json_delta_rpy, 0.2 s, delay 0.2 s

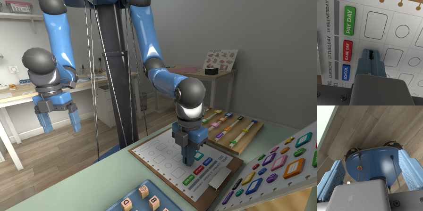R 500 -27 117, 0 0 -100, 0 -100 0, 94. L 556 398 23, 0 0 -100, -71 -71 0, 5. Base. Camera 936 339 362, -93 -6 -37, -5 100 -5

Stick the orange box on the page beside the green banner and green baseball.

{"left": {"position": {"x": -24.9, "y": 18.3, "z": 3.5}, "grip": 0.40}}
